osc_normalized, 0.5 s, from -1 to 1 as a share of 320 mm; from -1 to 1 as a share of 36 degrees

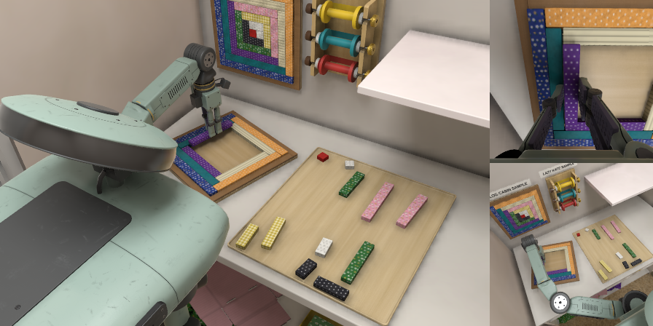R 762 319 58, 4 -2 -100, -31 -95 0, 24. Base. Camera -198 -526 939, 62 47 -63, 56 -82 -6

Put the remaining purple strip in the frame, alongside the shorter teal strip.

[0.000, 0.000, -0.027, 0.000, 0.000, 0.000, 0.77, 0.000, 0.000, 0.000]
